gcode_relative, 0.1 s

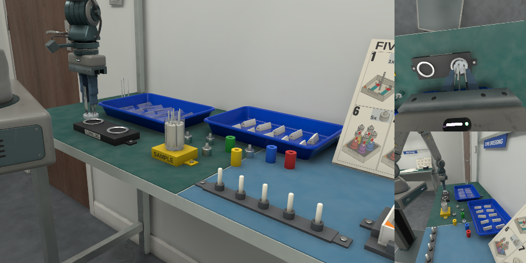R 339 243 88, 0 1 -100, -25 97 1, 26. Base. Camera 71 -678 304, 53 79 -31, 83 -56 2

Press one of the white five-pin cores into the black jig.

G91 G1 X0.0 Y0.0 Z0.0 A0.0 B0.0 C0.0 S0.0
